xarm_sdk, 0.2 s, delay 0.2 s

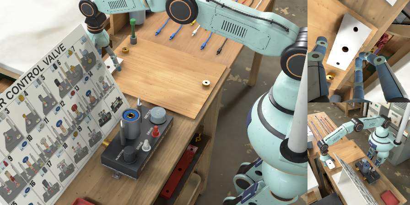R 690 22 39, 0 0 -100, 100 -1 0, 53, tips 0 -86 145, 8 4 147, -7 4 147. Base. Camera -49 1047 1067, 31 -63 -71, -89 -45 1
arm.set_servo_cartesian([690.5, 21.5, 38.5, -179.7, 0.0, 89.6])
arm.set_gripper_position(316)
arm.move_thumb(0.0, -86.0, 145.4)
arm.move_index(7.6, 4.3, 147.2)
arm.move_middle(-7.4, 4.2, 147.0)
base.move(0.0, 0.0, 0.0)

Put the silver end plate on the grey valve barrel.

arm.set_servo_cartesian([687.8, 22.0, 25.8, -179.8, 0.0, 89.7])
arm.set_gripper_position(307)
arm.move_index(7.0, 4.1, 147.0)
arm.move_middle(-6.7, 4.0, 146.8)
